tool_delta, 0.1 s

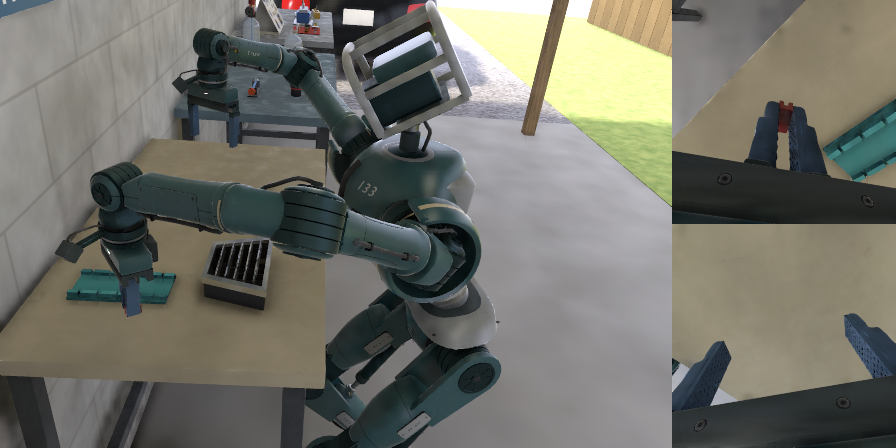R -251 473 1245, 0 100 0, -87 0 49, 104. L -289 573 726, -2 100 -2, -58 0 82, 11. Base. Camera 656, 4 48 87, 100 -7 0

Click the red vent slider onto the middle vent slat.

R500500500 L465512490501501482489 B500500500
